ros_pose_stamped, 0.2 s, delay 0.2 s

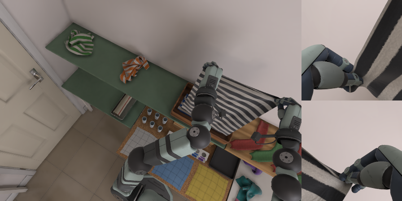R 581 -112 920, 78 28 -56, 59 -6 80, 0, tips 10 43 103, 18 39 104, 2 46 109, -11 38 102. L 582 140 915, 76 32 -57, -60 -1 -80, 0, tips 11 -37 105, 18 -43 106, 4 -42 105, -10 -38 102. Base. Camera 133 167 1431, 39 17 -91, 50 -86 6
right_pose: {position: {x: 0.5810, y: -0.1123, z: 0.9203}, orientation: {x: 0.596, y: 0.650, z: 0.417, w: 0.219}}
right_gripper: {position: 0.0000}
right_thumb: {thumb_x: 0.0097, thumb_y: 0.0429, thumb_z: 0.1033}
right_index: {index_x: 0.0181, index_y: 0.0389, index_z: 0.1043}
right_middle: {middle_x: 0.0024, middle_y: 0.0456, middle_z: 0.1087}
right_ring: {ring_x: -0.0107, ring_y: 0.0380, ring_z: 0.1023}
left_pose: {position: {x: 0.5816, y: 0.1400, z: 0.9149}, orientation: {x: -0.678, y: 0.572, z: -0.210, w: 0.412}}
left_gripper: {position: 0.0000}
left_thumb: {thumb_x: 0.0113, thumb_y: -0.0367, thumb_z: 0.1052}
left_index: {index_x: 0.0182, index_y: -0.0430, index_z: 0.1058}
left_middle: {middle_x: 0.0042, middle_y: -0.0423, middle_z: 0.1053}
left_ring: {ring_x: -0.0100, ring_y: -0.0383, ring_z: 0.1025}
base: {forward: 0.0000, left: 0.0000, turn_left: 0.000}

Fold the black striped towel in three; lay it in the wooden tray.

right_pose: {position: {x: 0.5748, y: -0.1122, z: 0.9002}, orientation: {x: 0.602, y: 0.653, z: 0.409, w: 0.210}}
right_thumb: {thumb_x: 0.0173, thumb_y: 0.0716, thumb_z: 0.0870}
right_index: {index_x: 0.0149, index_y: 0.0213, index_z: 0.0949}
right_middle: {middle_x: 0.0043, middle_y: 0.0299, middle_z: 0.0994}
right_ring: {ring_x: -0.0107, ring_y: 0.0382, ring_z: 0.1023}
left_pose: {position: {x: 0.5746, y: 0.1402, z: 0.8952}, orientation: {x: -0.680, y: 0.578, z: -0.200, w: 0.404}}
left_thumb: {thumb_x: 0.0171, thumb_y: -0.0718, thumb_z: 0.0868}
left_index: {index_x: 0.0155, index_y: -0.0227, index_z: 0.0962}
left_middle: {middle_x: 0.0042, middle_y: -0.0327, middle_z: 0.1002}
left_ring: {ring_x: -0.0100, ring_y: -0.0382, ring_z: 0.1025}
